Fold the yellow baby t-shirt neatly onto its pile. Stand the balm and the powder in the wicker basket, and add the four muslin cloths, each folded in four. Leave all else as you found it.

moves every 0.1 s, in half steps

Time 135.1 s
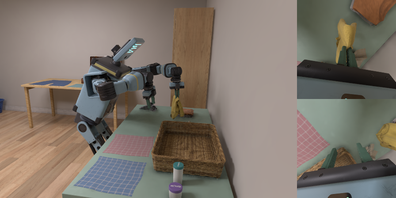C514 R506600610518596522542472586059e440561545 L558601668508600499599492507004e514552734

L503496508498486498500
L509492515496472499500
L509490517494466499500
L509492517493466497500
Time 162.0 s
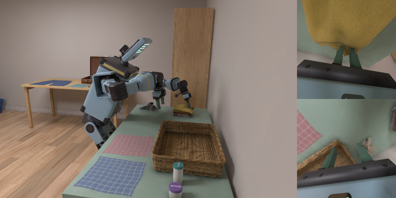C514 R522600608518596522542472586059e457561543 L593634716534594493510503599018e524590776

L500512500
L500512500
L500512500
L500512500
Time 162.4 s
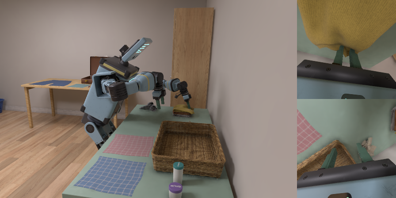C514 R522600608518596522542472586059e457561543 L593637716534594493510503599018e523591776

L500512500
L498514500
L500500500
hold
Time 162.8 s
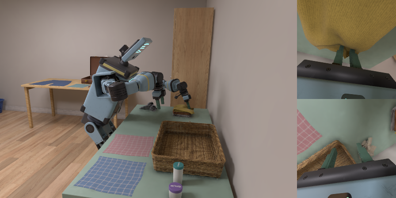C514 R522600608518596522542472586059e457561543 L593637716534594494510503599018e523591776

hold
hold
hold
hold
L498484500
